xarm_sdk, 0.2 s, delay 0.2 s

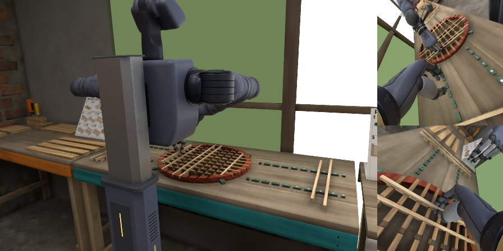R 419 156 819, -3 0 -100, 1 100 0, 4, tips 15 36 124, 24 55 126, 6 55 125, -10 40 62, -21 38 55. L 450 400 914, 0 0 -100, 0 100 0, 24, tips 14 -27 124, 24 -66 126, 6 -66 125, -9 -40 66, -22 -39 59. Base. Camera -693 -573 1269, 83 50 -23, 50 -86 -4
right.set_servo_cartesian([418.9, 156.2, 818.7, -179.8, -1.8, 179.2])
right.set_gripper_position(35)
right.move_thumb(15.2, 36.1, 123.9)
right.move_index(24.1, 54.8, 125.7)
right.move_middle(6.5, 55.3, 124.8)
right.move_ring(-10.0, 40.0, 62.0)
right.move_little(-20.5, 37.8, 55.1)
left.set_servo_cartesian([450.0, 400.3, 913.5, -179.8, 0.1, 180.0])
left.set_gripper_position(212)
left.move_thumb(14.5, -27.4, 124.4)
left.move_index(23.7, -66.3, 125.5)
left.move_middle(6.0, -66.4, 125.4)
left.move_ring(-9.5, -40.5, 66.4)
left.move_little(-21.6, -39.3, 59.3)
base.move(0.0, 0.0, 0.0)

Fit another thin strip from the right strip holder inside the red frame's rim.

right.set_servo_cartesian([418.2, 156.0, 814.2, -179.8, -1.8, 179.2])
right.set_gripper_position(0)
right.move_thumb(17.0, 52.8, 118.5)
right.move_index(22.1, 46.5, 122.6)
right.move_middle(5.4, 48.4, 120.9)
right.move_ring(-10.2, 40.2, 62.0)
right.move_little(-19.5, 38.4, 55.2)
left.set_servo_cartesian([450.0, 400.1, 913.6, -179.9, 0.1, 180.0])
left.set_gripper_position(213)
left.move_thumb(14.6, -27.2, 124.5)
left.move_index(23.6, -67.1, 125.6)
left.move_middle(6.0, -66.4, 125.3)
left.move_ring(-9.4, -40.5, 66.5)
left.move_little(-21.5, -39.4, 59.4)
